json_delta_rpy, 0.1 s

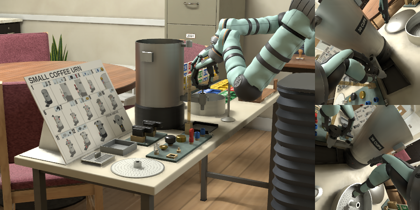R 516 -107 195, 0 0 -100, 76 65 0, 81, tips 13 -10 103, 18 89 104, 3 90 105. L 460 50 173, 0 0 -100, -99 -15 0, 29, tips 12 -17 104, 20 -58 105, 5 -59 105. Base. Camera -260 1742 548, 46 -85 -24, -88 -48 0

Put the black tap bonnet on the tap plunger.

{"left": {"position": {"x": 0.2, "y": 0.1, "z": -4.0}, "grip": 0.18}}
